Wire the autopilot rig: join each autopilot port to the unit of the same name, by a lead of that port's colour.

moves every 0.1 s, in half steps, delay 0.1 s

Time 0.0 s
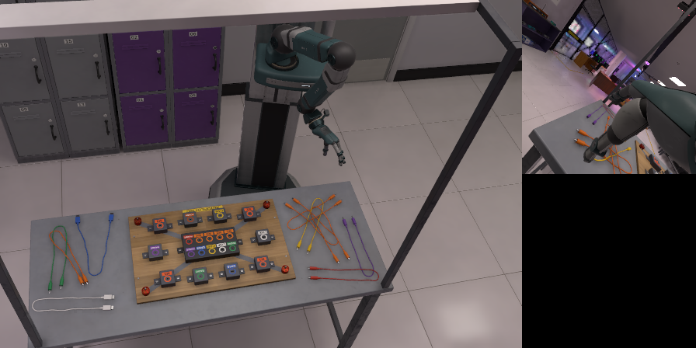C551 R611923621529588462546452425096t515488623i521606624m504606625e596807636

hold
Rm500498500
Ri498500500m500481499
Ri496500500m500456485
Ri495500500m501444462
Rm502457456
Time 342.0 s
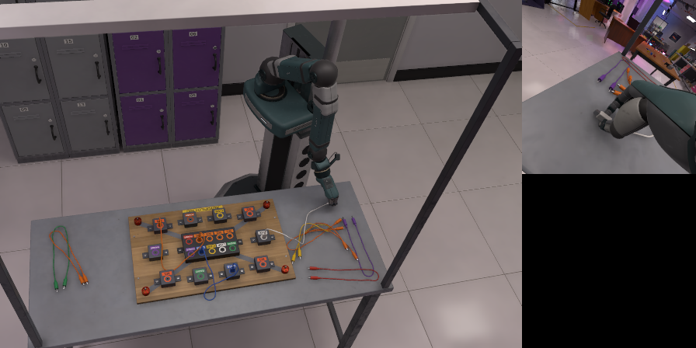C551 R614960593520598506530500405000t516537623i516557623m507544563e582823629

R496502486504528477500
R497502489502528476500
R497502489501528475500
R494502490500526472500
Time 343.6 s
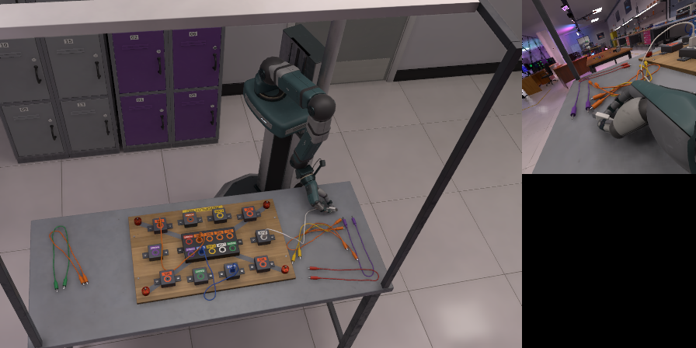C551 R613961585583548470466500406000t517537623i516557623m507544562e585852615

Rt498507498i501496499m500501500
hold
hold
R498482499498498503500t497508497i500495498
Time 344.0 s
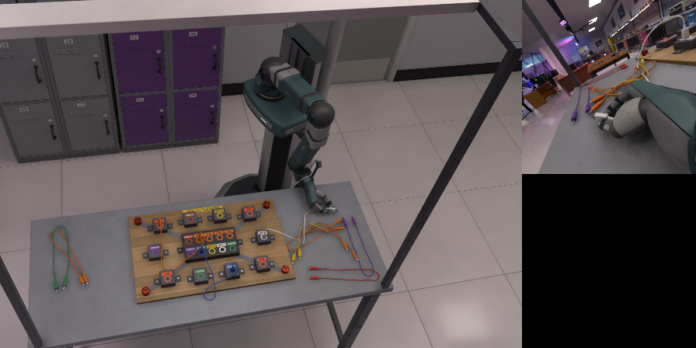C551 R613962584586539467464500407000t518536623i517557623m507545562e586858614

R499458497497498510500t497509497i500494498
R498436496493494519500t500509498
R497428494490492529500i501493498
R497432489488490532500t502508498i501492498
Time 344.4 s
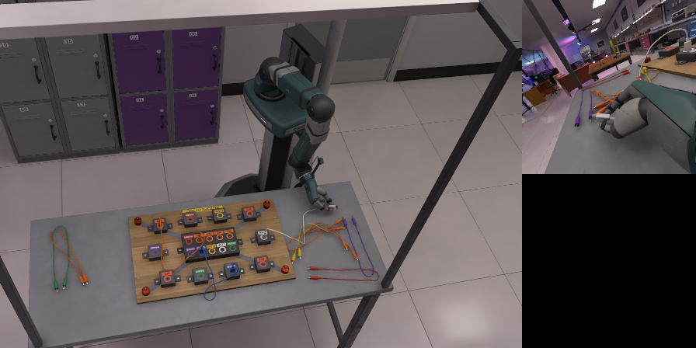C551 R612955584584544467466496406000t514538623i516558624m507545562e584848615

R498438483490490533500i501491497
R500444479491490532500
R500448477491490532500t501509497i502490497
R501450475490488533500
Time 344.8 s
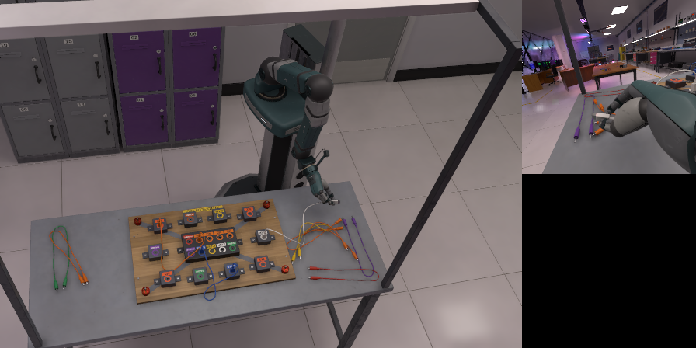C551 R611942581574560469475481405000t515538623i516558624m507545562e579830622

R502452473490488533500
R502452473491488532500
R501452475491488532500
R501452475491486532500
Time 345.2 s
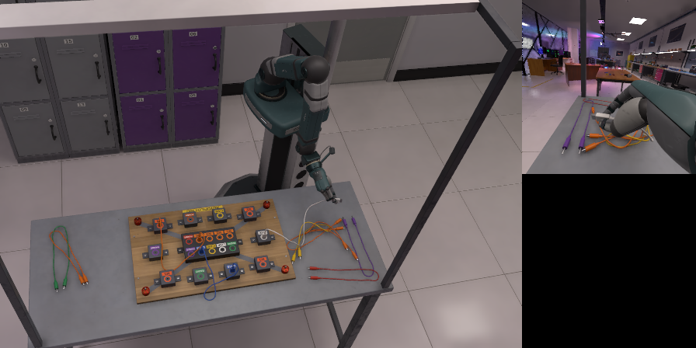C551 R611932575560574470489470405000t515538623i517558625m507545562e574817629

R502454473491486532500
R503456474492486530500
R504458477493486528500
R503468483494490522500
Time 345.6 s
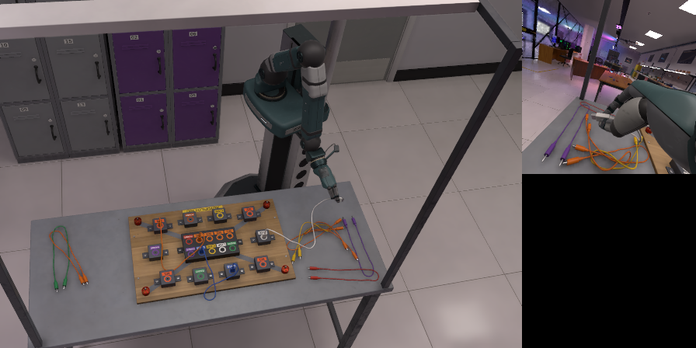C551 R611923570545584470507463407000t515538623i517558625m507545562e569808637

R500480488496494514500
hold
R501496498
R500498500500500500500
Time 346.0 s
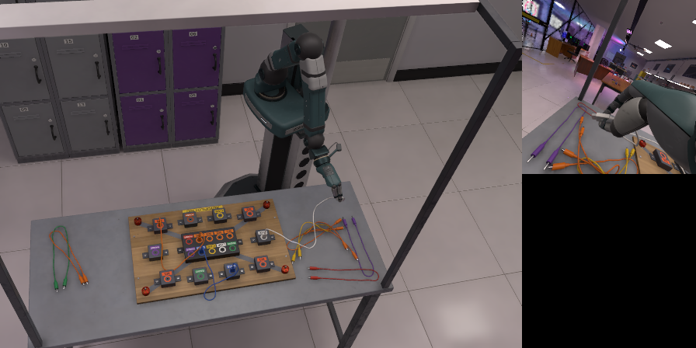C551 R611919567537588470516462409000t515538623i517558625m507545562e567804641

hold
hold
hold
hold
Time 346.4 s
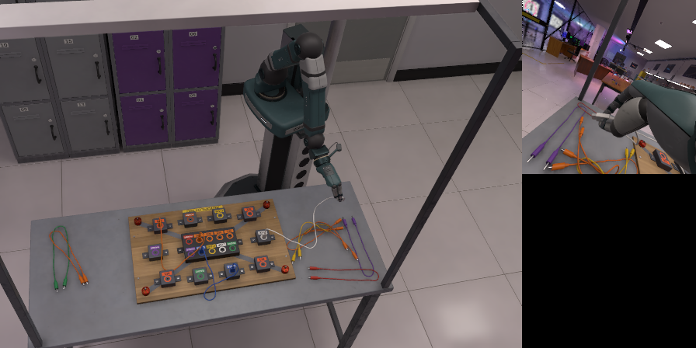C551 R611918567537588470516462409000t515538623i517558625m507545562e567804641

hold
hold
hold
B499500494
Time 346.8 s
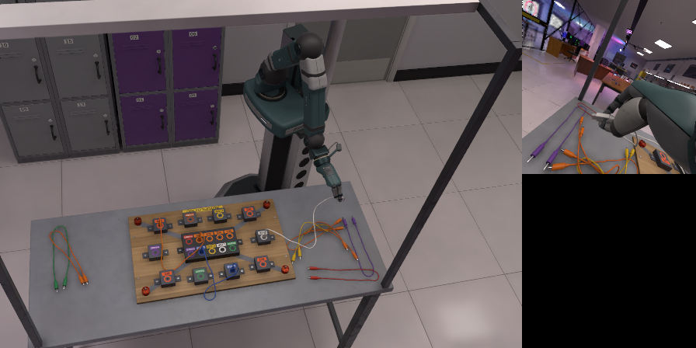C551 R611918567537588470516462409000t515538623i517558625m507545562e567804641

B497500480
B495500461
R497500501 B493500446
B492500437
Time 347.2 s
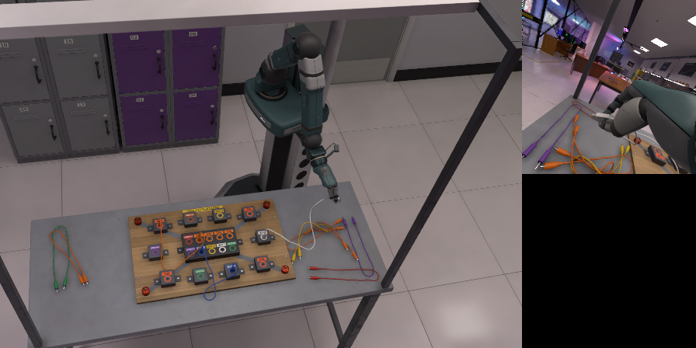C551 R605918565535588468511462408000t515538623i517558625m507545562e565804641

B491501433
B491501436
B493500445
B495500460
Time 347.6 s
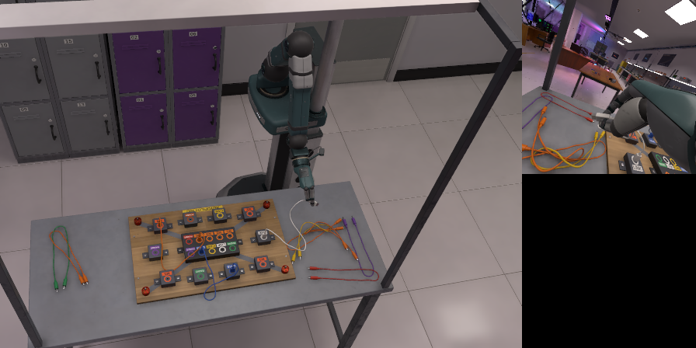C551 R583918560529588462494462408000t515538623i517558625m507545562e558804642

B497500477
R500500500 B494500493
R503498499 B483500500
B469500501
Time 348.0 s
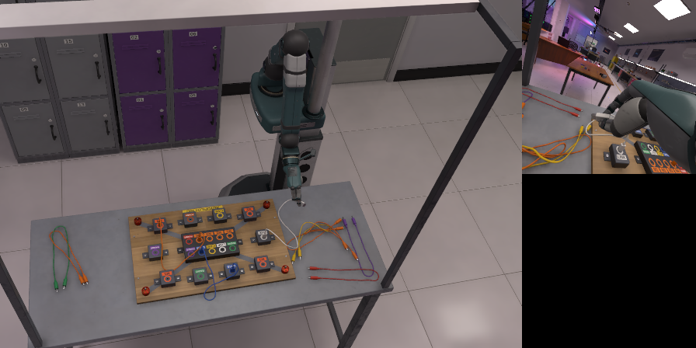C551 R573918559526588460486462409000t515538623i517558625m507545562e555804643

B459500501
B460500501
B472500500
B487500500
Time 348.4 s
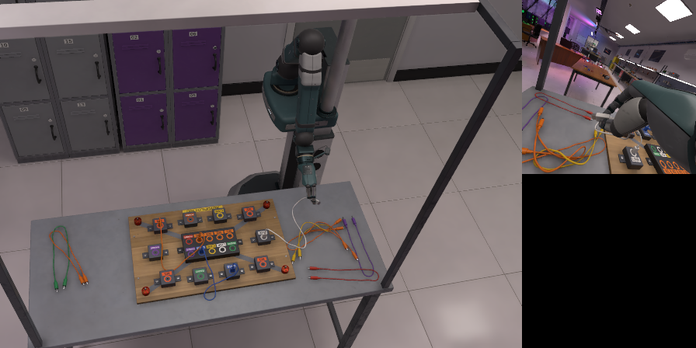C551 R589918563526588460487462408000t515538623i517557625m507545562e570804647

B490500500
B484500500
B482500500
B489500500
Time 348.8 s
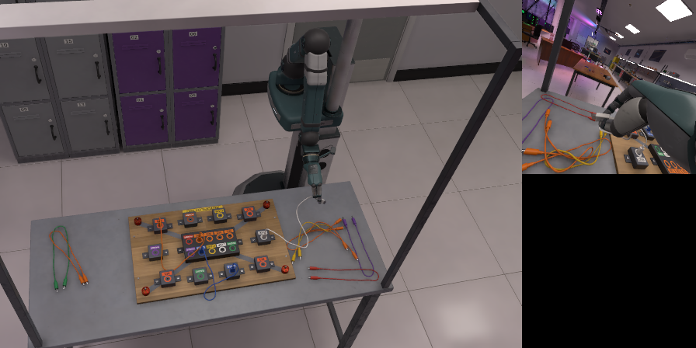C551 R594918564526588460486462408000t515538623i517557625m507545562e576804649

hold
hold
hold
R505500503
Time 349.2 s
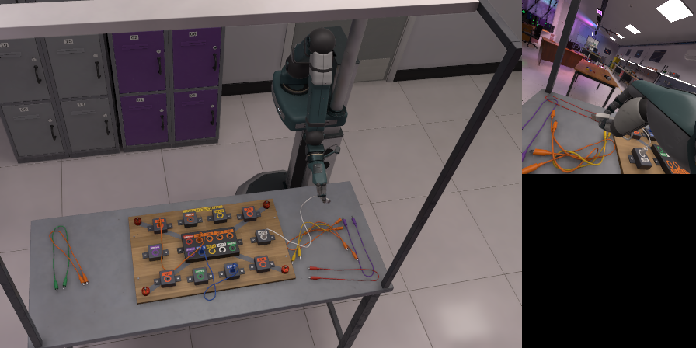C551 R596918565526588460486462408000t515538623i517557625m507545562e579804649

hold
hold
hold
hold
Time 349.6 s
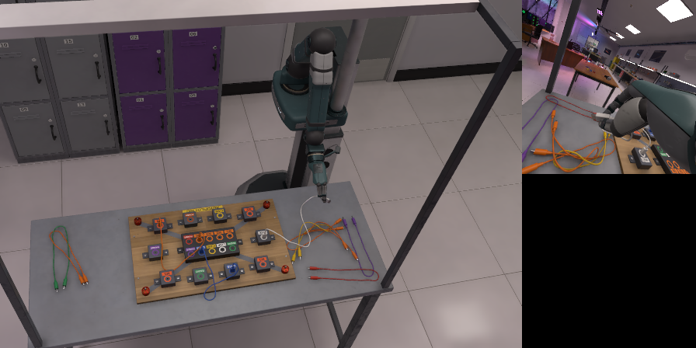C551 R597918565526588460486462408000t515538623i517557625m507545562e579804649

R488498493500500504500
R473496482499500509500
R453494466502502517500
R434494454503502523500t500509497i501489496
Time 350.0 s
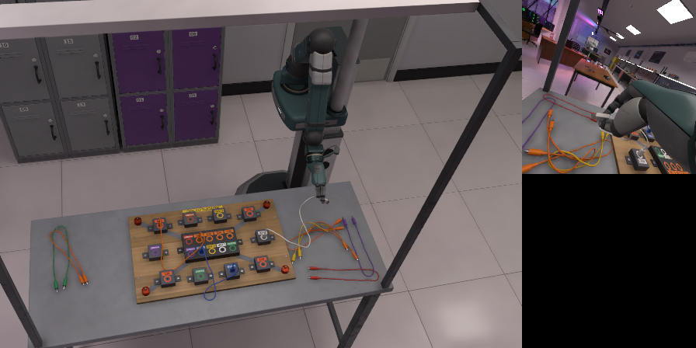C551 R594918563523588459488461409000t515538623i517557625m507545562e578804649

R421492445503500527500
R416492442504500528500
R414492441504498528500
R414492441504498528500
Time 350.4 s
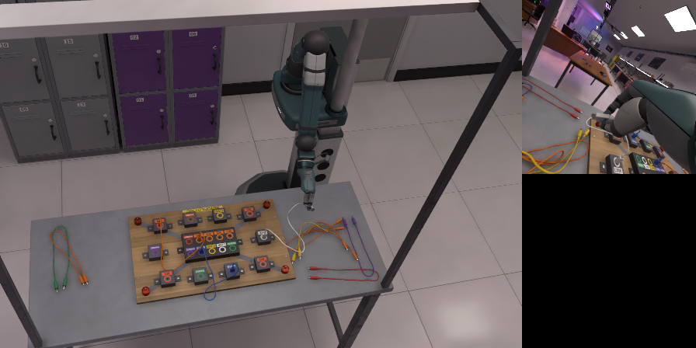C551 R579917552507592462494462408000t515538623i516557624m507545562e573806647

R414492441504496528500
R414494441504496528500
R414496441507496527500
R413498442507494527500
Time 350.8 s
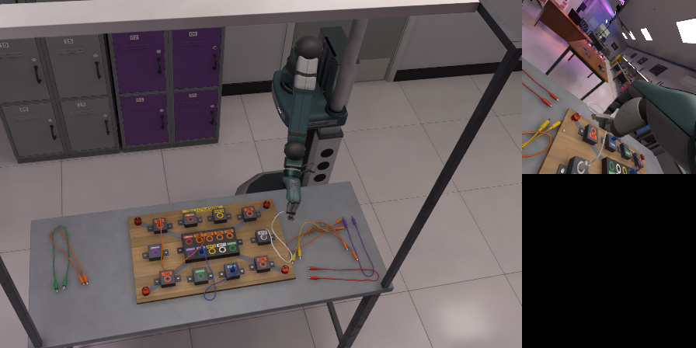C551 R561916540488593465504465406000t515538623i516557624m507545562e567810642

R411504446509492528500
R410510452509492528500
R408516455509490528500
R409522458511490529500
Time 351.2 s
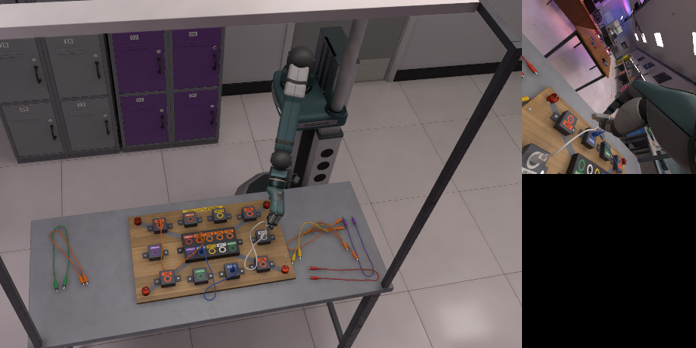C551 R542916528471591470515474405000t515538623i516557624m507545562e561817636

R407528464511490529500
R407532476510490527500
R410540496509494524500
R413548514508498518500
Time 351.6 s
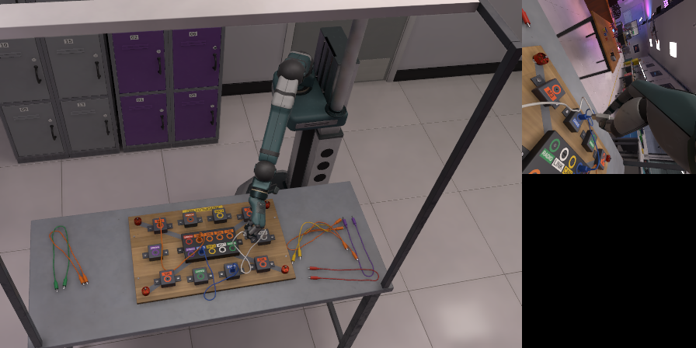C551 R523922520455586475526486405000t515538623i516557624m507545562e553827630

R429558523506500513500
R446564524504500509500
R470564520501500505500
R490558513
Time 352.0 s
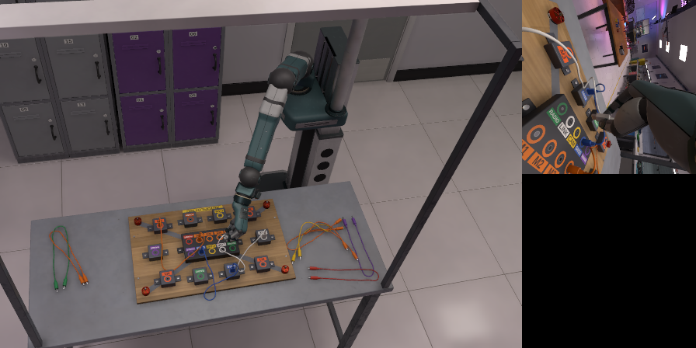C551 R508934524447582479528494404000t515538623i516557624m507545562e547835627

R499544509
R501528505500500500500
R501514503
hold
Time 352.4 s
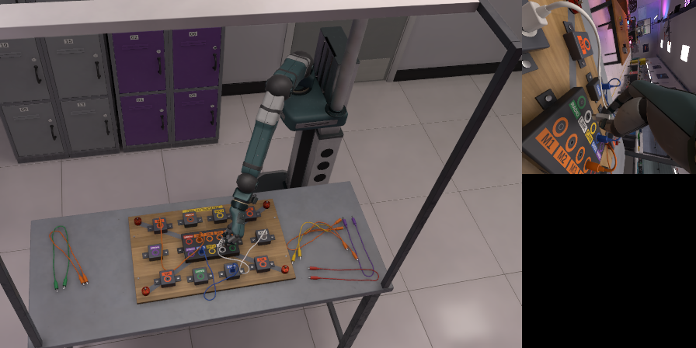C551 R506943526446581479528494404000t515538623i516557624m507545562e545840625

hold
hold
R500504500498498503500t501516494i503483493m500500501
R499508497495496509500t502522490i504477489
R499512497492494509500t502523490
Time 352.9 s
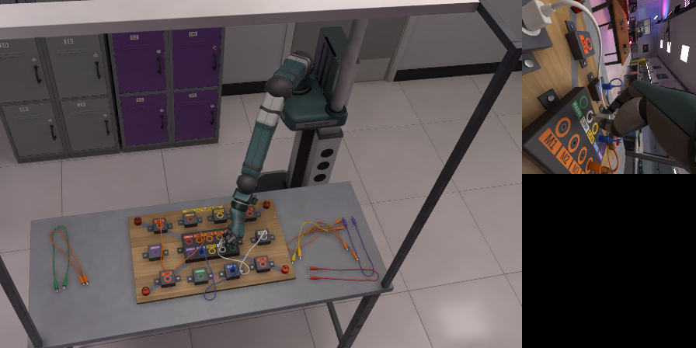C551 R506944526445581478529494404000t514538623i516557624m507545562e545841625

R501512498492494509500i504477489
R498510499
R497506498t505522491m500500499
R498504496500500500500
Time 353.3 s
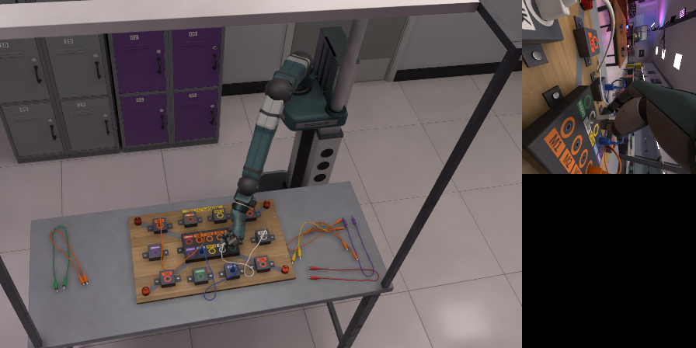C551 R506946525441576473533491406000t512539623i518556624m507545563e545843624

R499504497
R500504500t507523490
R499504502
R499506502
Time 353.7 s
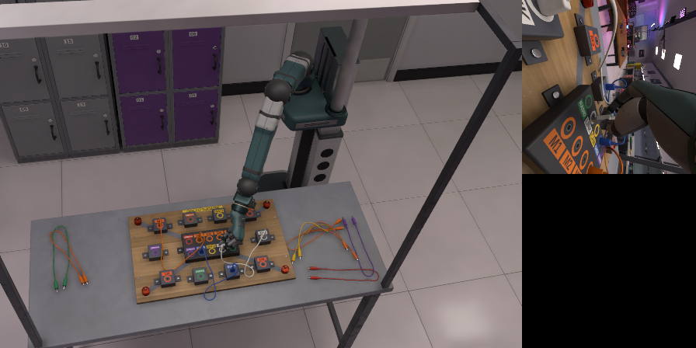C551 R506947525441576473533492406000t511539623i517556624m507545562e545844624

hold
R502506501500500500500
Rt508522490
R499506502
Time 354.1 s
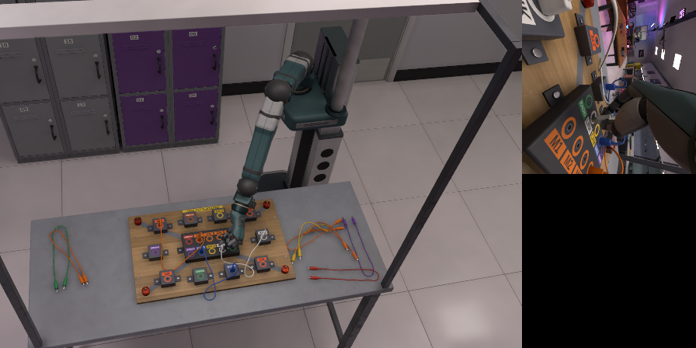C551 R506947525441576472533491406000t511539623i517556624m507545562e545845624

R499506502
Rt509522490
R500502500
R500500500
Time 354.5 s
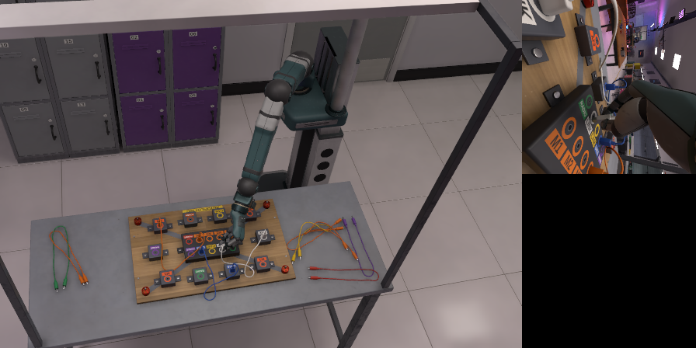C551 R506947525441576472533491406000t511539623i517556624m507545562e545845624

R497500498
R496500495t509523490i503478489
R499500495
R504500498
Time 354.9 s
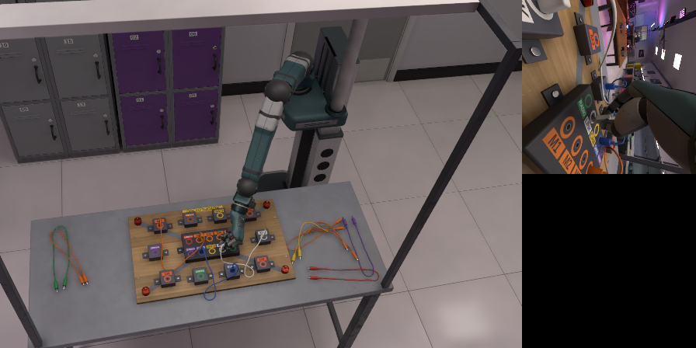C551 R505947524441576473533492406000t512539623i517556624m507545562e545845624

R506502501
R506502506t510523490
R505502507
R504502509
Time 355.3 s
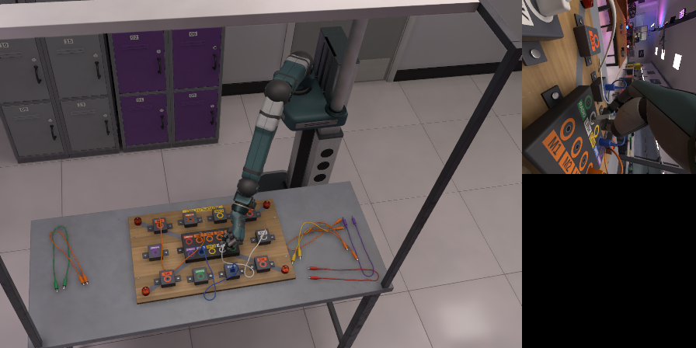C551 R506947524441576472533491406000t513539623i518556624m507545562e545844624

R500502507
R497504505
R495504501
R494504499
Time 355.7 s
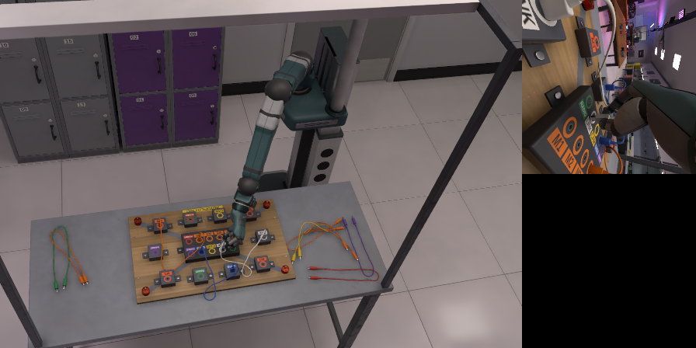C551 R506947525441576472533491406000t515539623i518556624m507545562e545843624

R493504496
R494506494
R497506494
R500504493
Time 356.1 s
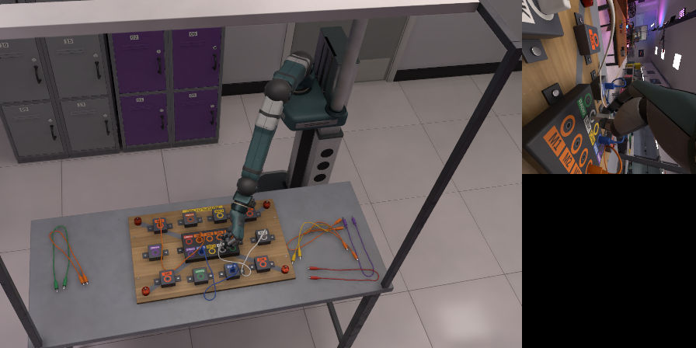C551 R505947525441576473533491406000t515538623i518556624m507545562e545844624

R501504494
R504506498
R504504505
R503504506
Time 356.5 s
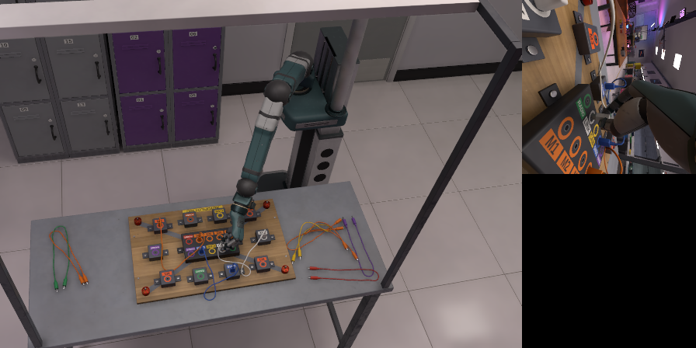C551 R505947524441576473533491406000t516538623i518556624m507545562e545845624

R501506505
R501508503
hold
hold
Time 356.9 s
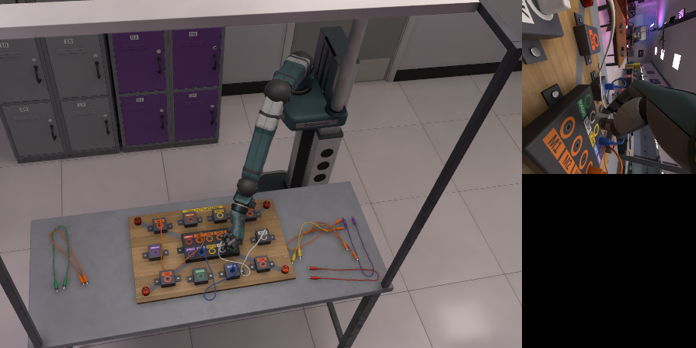C551 R506947524441576472533491406000t516538623i517556624m507545562e545844624

hold
R501508503502502497500
R501508503504504493500
hold
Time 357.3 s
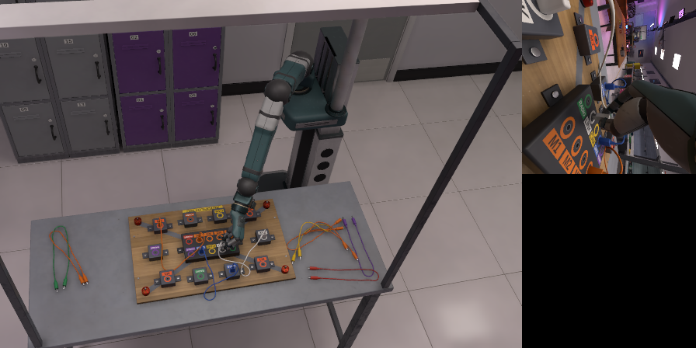C551 R506947524441576472532491406000t516538623i517556624m507545562e545845624

hold
R501508503
R499510502
R502510501
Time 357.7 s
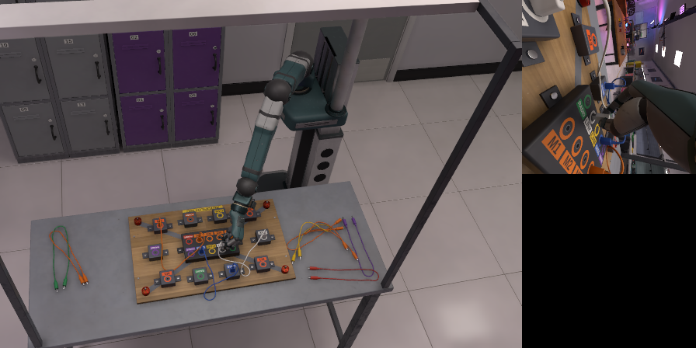C551 R505947524442577474531491405000t516538623i517556624m507545562e545844624

R506510501
R507512504
R505512507
R502514508
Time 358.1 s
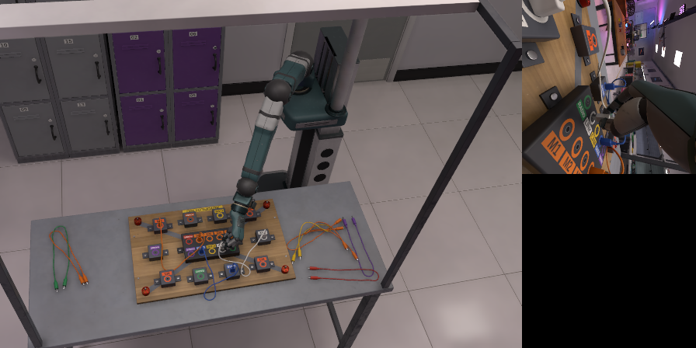C551 R506947524442577474531491405000t515539623i517556624m507545562e545845624

R499514506
R500516504
R502516501
hold
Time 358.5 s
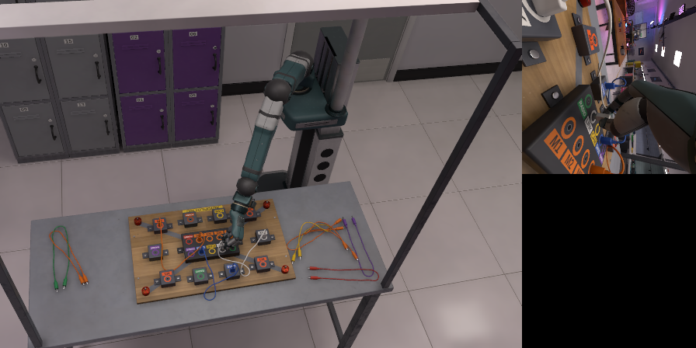C551 R505947525442577474531491405000t515539623i517556624m507545562e545845624

hold
hold
R504516505501498503500
R506516506499494509500
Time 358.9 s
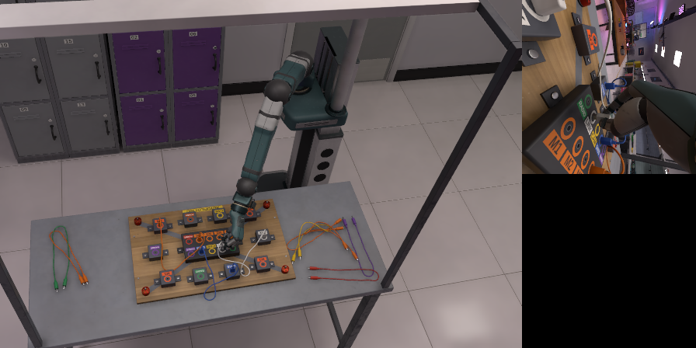C551 R505947524442577473531491405000t515539623i517556624m507545562e545845624

R506516506497492512500
R504516505498492511500
R502516504501498503500
R501514503504502493500
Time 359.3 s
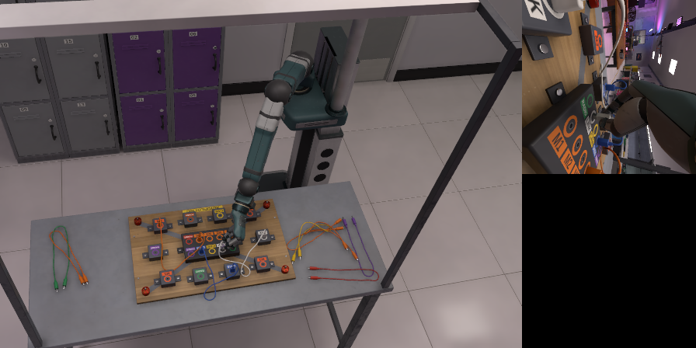C551 R506947525438572469536491407000t515539623i517556624m507545562e545845623

R501514503505504491500
hold
hold
R501516503
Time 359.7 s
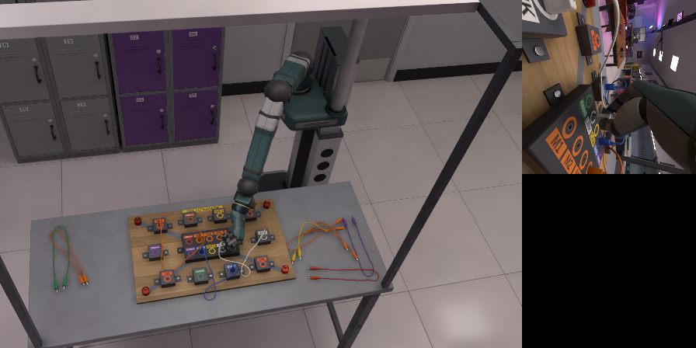C551 R506947525440574471534490406000t515539623i517556624m507545562e545845624

hold
hold
R505516503
R507516504
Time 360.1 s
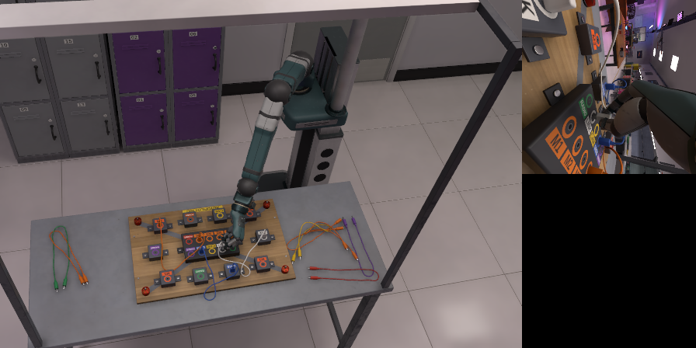C551 R506947524440574471534490406000t515539623i517556624m507545562e545845623

R506518506
R502518508
R499518509
R500518504
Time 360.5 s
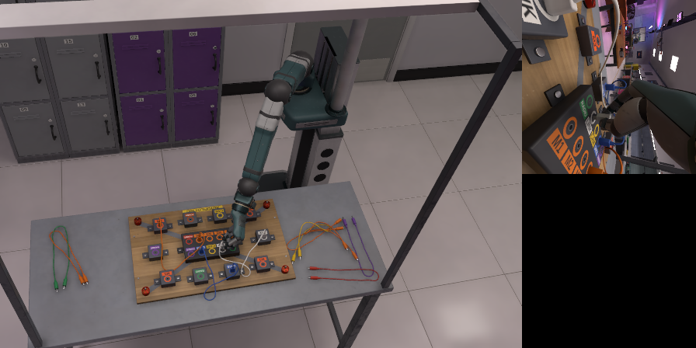C551 R506947525440574470534490406000t515539623i517557624m507545562e545845624

Rt509522490
hold
R502518504
hold
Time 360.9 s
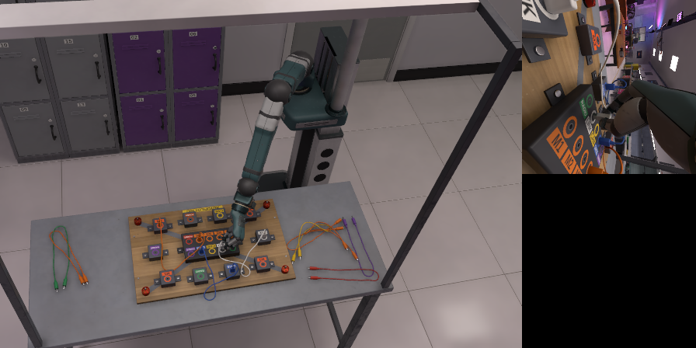C551 R506947525440574470534490406000t515539623i517557624m507545562e545845624

hold
R502512504t509520492i503479491
R502506504t508517493i502482492
R502500504t508515495i502485494
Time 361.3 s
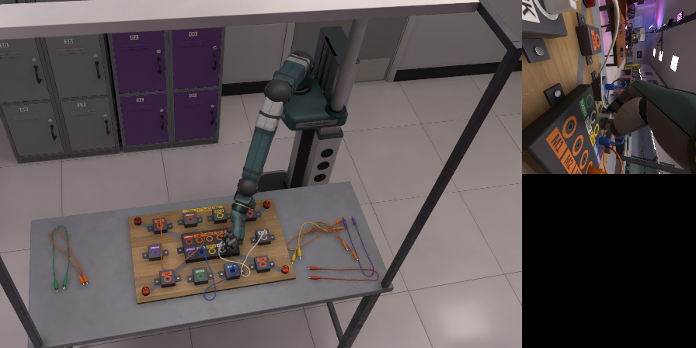C551 R506947525440574471534490406000t515539623i517557624m507545562e545845624

R502494504t507514495i502487495
R504490505t506513496i502488496
R503486506t503512496i502489496
R503490506t500511496
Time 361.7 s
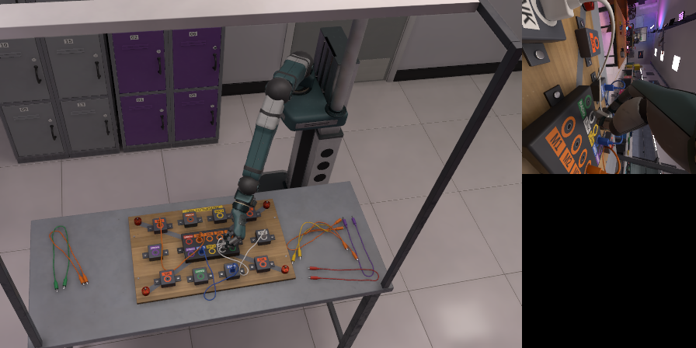C551 R507946526440575471534491406000t521538624i516557625m507545562e545843624

R501496503t499510496
R500500500t498510496
Ri501490496
R500500500502498501500
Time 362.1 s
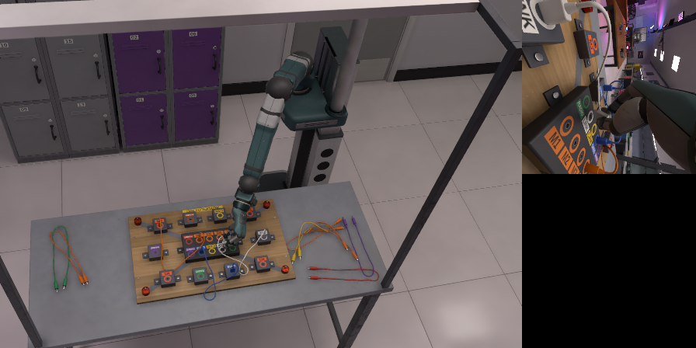C551 R507945526440575471534491406000t520538624i516557625m507545562e545841625

R498500499510494506500t499510497
R496500495517490510500t499510497
R494500494522486510500
R494500494523486511500
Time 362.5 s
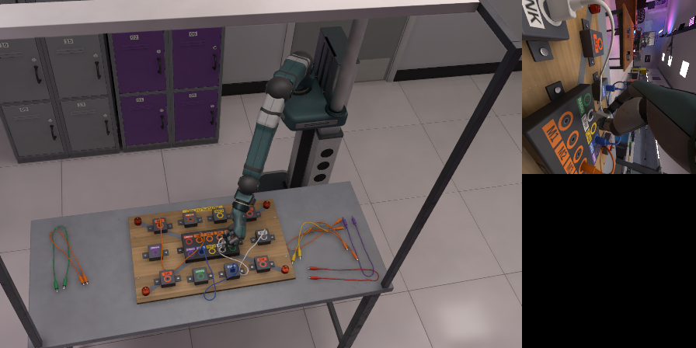C551 R506945526438574474539501408000t519538624i516557624m507545562e546842625

R496500495523484511500
R496502495522486510500t499510496
R498502496513490505500
hold
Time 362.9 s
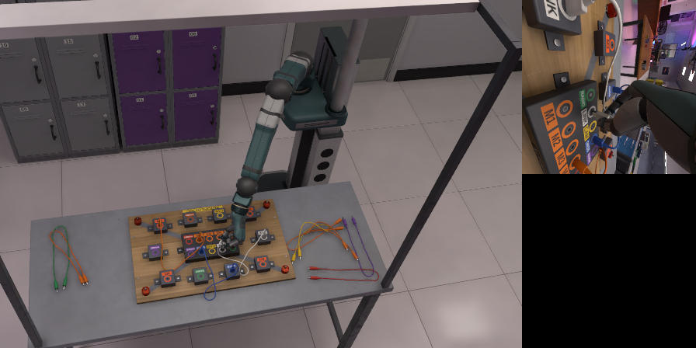C551 R505945525435573479548518414000t518538624i516557624m507545562e545844624

hold
hold
R502502501489504498500
R503506502479506500500t499510497
